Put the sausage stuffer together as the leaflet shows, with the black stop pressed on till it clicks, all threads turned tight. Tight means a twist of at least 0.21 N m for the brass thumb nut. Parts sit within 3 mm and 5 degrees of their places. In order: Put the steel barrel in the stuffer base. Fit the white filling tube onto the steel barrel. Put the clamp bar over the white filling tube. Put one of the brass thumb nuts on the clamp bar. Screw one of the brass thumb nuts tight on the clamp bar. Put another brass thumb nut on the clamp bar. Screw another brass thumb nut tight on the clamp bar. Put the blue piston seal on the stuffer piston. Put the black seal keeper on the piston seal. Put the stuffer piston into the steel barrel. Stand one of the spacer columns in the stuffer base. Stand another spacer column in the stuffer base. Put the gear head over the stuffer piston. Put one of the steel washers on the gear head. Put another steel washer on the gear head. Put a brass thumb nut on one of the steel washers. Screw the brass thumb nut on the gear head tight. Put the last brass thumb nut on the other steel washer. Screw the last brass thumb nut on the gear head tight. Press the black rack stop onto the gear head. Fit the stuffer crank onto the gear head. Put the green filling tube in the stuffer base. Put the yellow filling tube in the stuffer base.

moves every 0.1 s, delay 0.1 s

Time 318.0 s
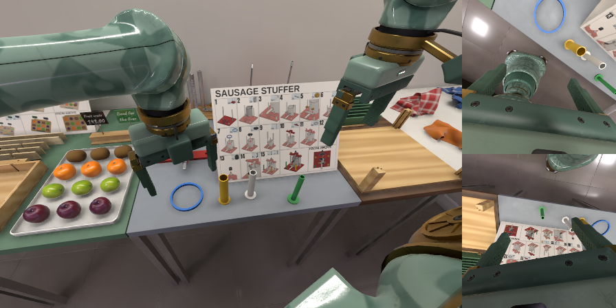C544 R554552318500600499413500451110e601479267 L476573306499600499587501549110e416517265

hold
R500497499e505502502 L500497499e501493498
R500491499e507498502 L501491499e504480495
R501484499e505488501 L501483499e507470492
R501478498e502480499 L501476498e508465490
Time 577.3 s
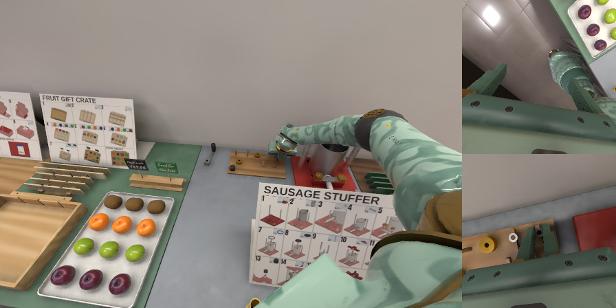C544 R553651406504588548599502487015e579560329 L371573230500600500587500549110e377542161

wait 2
R500494500
R500486499
R498475492
R496468482500501500500
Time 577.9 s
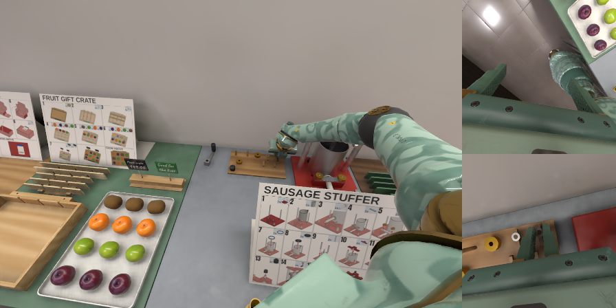C544 R553645404504588548599502487015e582556328 L371573230500600500587500549110e377542161

R494463470
R495460461500502500500
R499457457500503500500
R506456459
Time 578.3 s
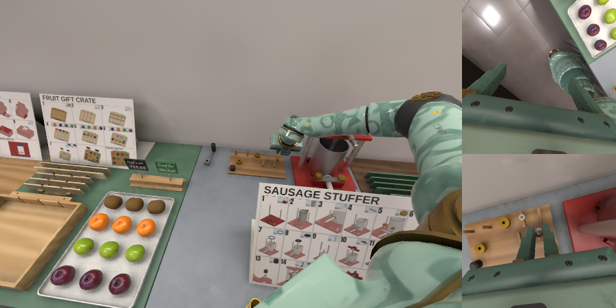C544 R551629389506588548599502485015e596546322 L371573230500600500587500549110e377542161

R514454463499502500500
R521454467499503500500
R528454471
R534455476499502500500
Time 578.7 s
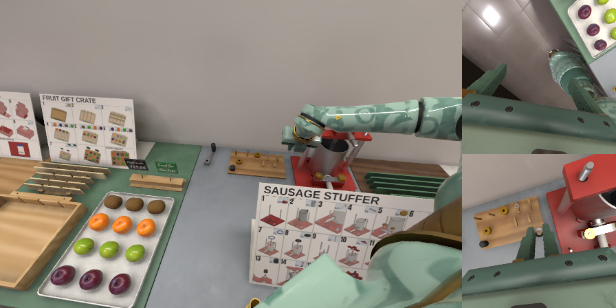C544 R559610375507588548598502482015e611541308 L371573230500600500587500549110e377542161

R540458480499502500500
R545461484499502500500
R550464488499502499500e520508458
R553468492499502499500e516511462
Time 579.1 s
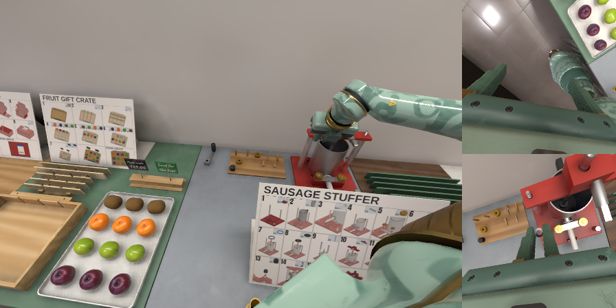C544 R577593368508588547598502480015e623543290 L371573230500600500587500549110e377542161

R556476498
R559484503
R559494510500501500500
R557504516500502500500e501505493
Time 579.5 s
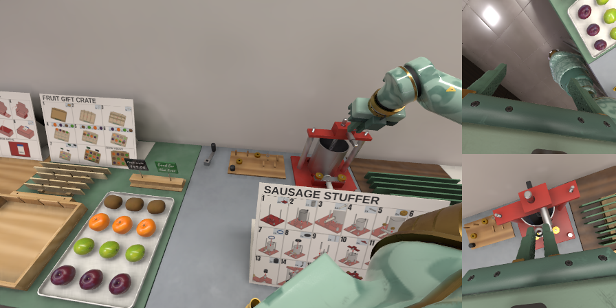C544 R601586369508588547598503479015e626545278 L371573230500600500587500549110e377542161

R548513520
R537517521500501499500
R524515517
R513510511
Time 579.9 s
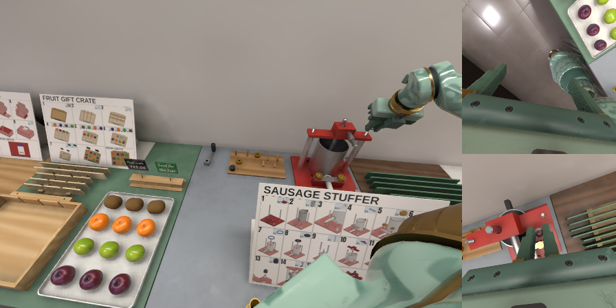C544 R617592377509588546597502477015e626546281 L371573230500600500587500549110e377542161

R506505505
hold
hold
hold
hold
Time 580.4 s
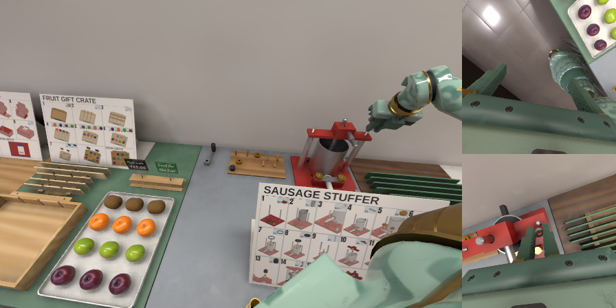C544 R618594379509588547597502477015e625546282 L371573230500600500587500549110e377542161

R501502505
R502504510501500500500
R502506511
R502507508
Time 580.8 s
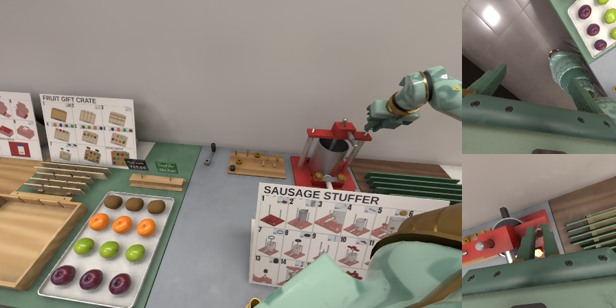C544 R619595382509588547597502477015e625546284 L371573230500600500587500549110e377542161

R501504504
hold
hold
R500500500
R500502500
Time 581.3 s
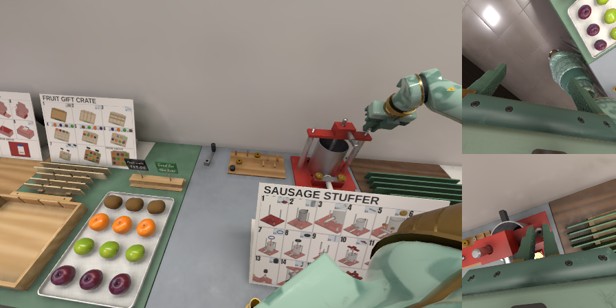C544 R619597383509588547597502477015e624546285 L371573230500600500587500549110e377542161

R500503500
R500504500
R500505500
R500505500
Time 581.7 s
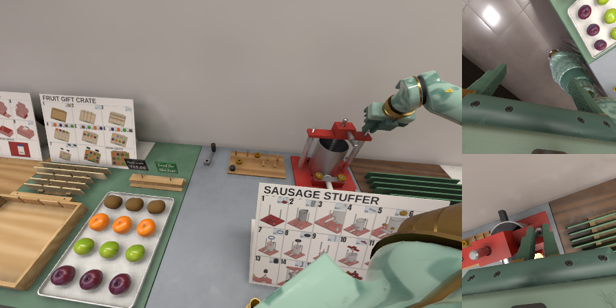C544 R619598383509588547597502477015e624546286 L371573230500600500587500549110e377542161

R500505500
R500504500
R500504500
R500504500
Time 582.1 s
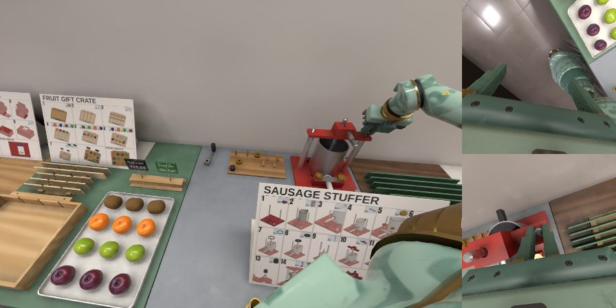C544 R619600383509588547597502477015e624546286 L371573230500600500587500549110e377542161

R500504500
hold
R500500500
hold
hold
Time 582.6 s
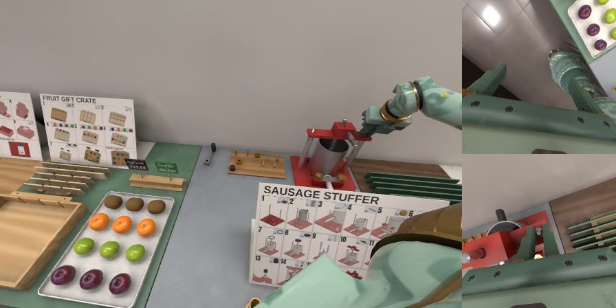C544 R619601383509588547597502477015e624546286 L371574230500600500587500549110e377543161

hold
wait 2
R500500500500500500510
R500500500500500500509
hold
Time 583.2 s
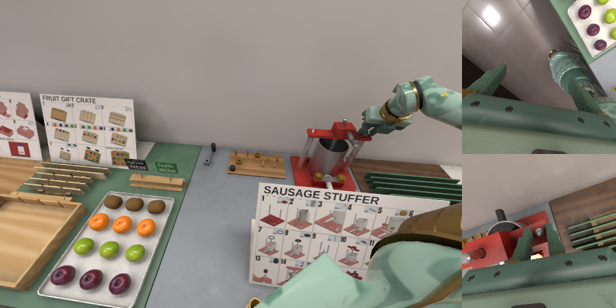C544 R619601383509588547597502477024e624546286 L371573230500600500587500549110e377542161

R500495500
R500488500
R499477501
R496466503500500500503
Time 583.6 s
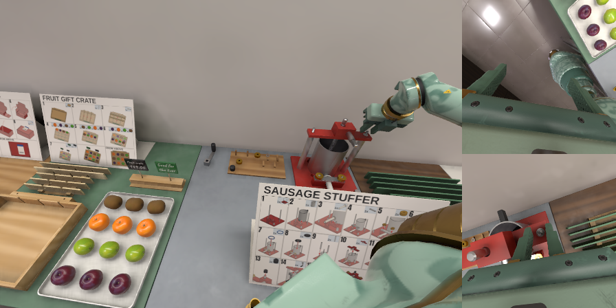C544 R619596383509588547597502477024e624545286 L371573230500600500587500549110e377542161

R485460509
R473460517500499500500
R460471523
R451486526500498500500
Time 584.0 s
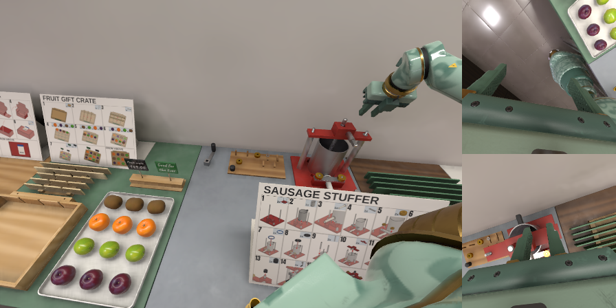C544 R609581389509588548598502478027e621541294 L371573230500600500587500549110e377542161

R447503525
R447515522501498500500
R448523518
R449528515501498500500
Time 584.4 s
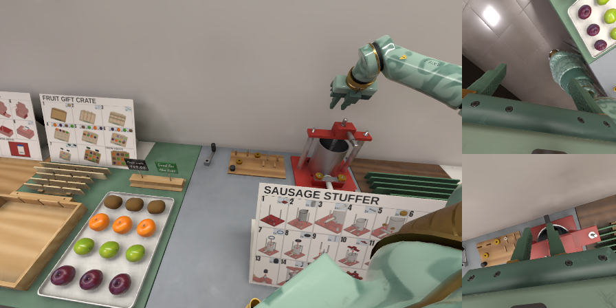C544 R587585399508587548598502480027e612539307 L371573230500600500587500549110e377542161

R451533512
R453537510500498500500e476501525
R455540508500498501500e474503524
R458542507501498501500
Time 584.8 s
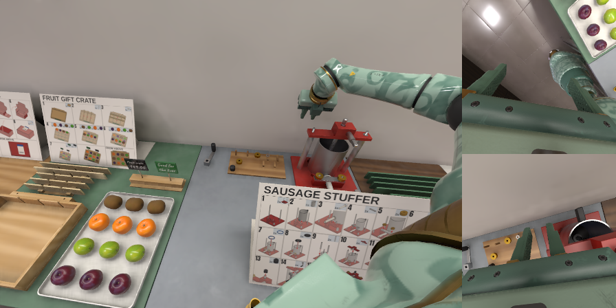C544 R567600404507588548598502483027e602539318 L371573230500600500587500549110e377542161

R461547505501498500500
R464548504501497500500
R467550503
R471552503500498501500
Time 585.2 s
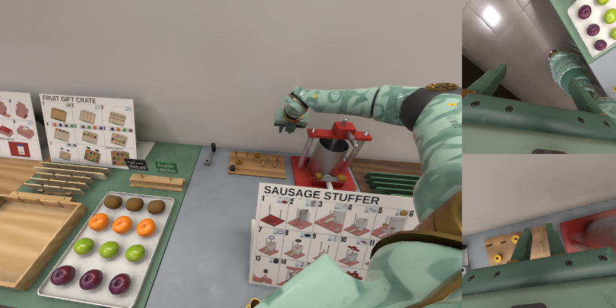C544 R551620406506587548599502485027e589547326 L371573230500600500587500549110e377542161

R476550503
R482544502501498500500
R488532502
R493520501
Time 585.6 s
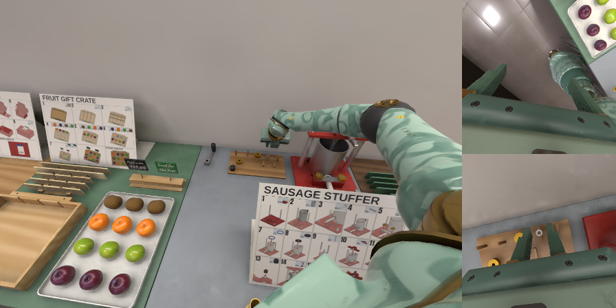C544 R542638407504587549599502487027e578556330 L371573230500600500587500549110e377542161

R498510500
R500503500
hold
hold
